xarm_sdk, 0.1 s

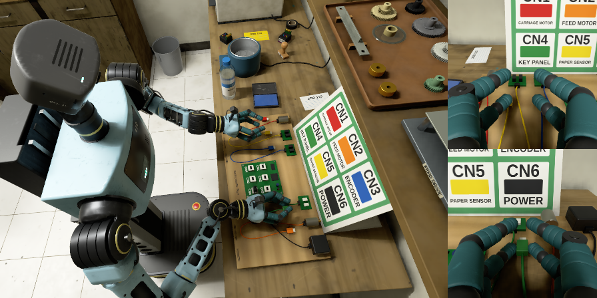R 517 -121 56, 97 2 -24, 2 -100 0, 9, tips 19 -13 131, 19 13 131, -19 15 132, -19 -15 132. L 474 164 119, 96 0 -28, 0 -100 0, 26, tips 19 21 131, 19 -21 131, -19 -21 131, -19 21 131. Base. Camera 349 -366 879, -1 51 -86, 99 -9 -7
right.set_servo_cartesian([516.8, -121.5, 56.4, 179.3, -75.9, 1.8])
right.set_gripper_position(69)
right.move_thumb(18.6, -12.6, 131.2)
right.move_index(18.6, 12.7, 131.2)
right.move_middle(-18.6, 14.8, 131.6)
right.move_ring(-18.6, -15.2, 131.9)
left.set_servo_cartesian([474.1, 164.0, 118.6, -179.5, -73.8, -0.4])
left.set_gripper_position(198)
left.move_thumb(18.6, 21.2, 131.2)
left.move_index(18.6, -21.0, 130.9)
left.move_middle(-18.6, -21.0, 130.9)
left.move_ring(-18.6, 20.9, 131.1)
base.move(0.0, 0.0, 0.0)

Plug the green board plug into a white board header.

right.set_servo_cartesian([516.8, -121.6, 56.5, 179.3, -76.0, 1.7])
right.set_gripper_position(78)
right.move_thumb(18.6, -12.9, 131.3)
right.move_index(18.6, 13.2, 131.5)
right.move_middle(-18.6, 11.9, 131.5)
right.move_ring(-18.6, -12.6, 131.2)
left.set_servo_cartesian([474.1, 163.9, 118.8, -179.5, -73.8, -0.4])
left.move_thumb(18.6, 20.6, 131.3)
left.move_index(18.6, -21.1, 131.6)
left.move_middle(-18.6, -21.1, 131.6)
left.move_ring(-18.6, 21.2, 131.6)
base.move(0.1, -0.1, 0.0)
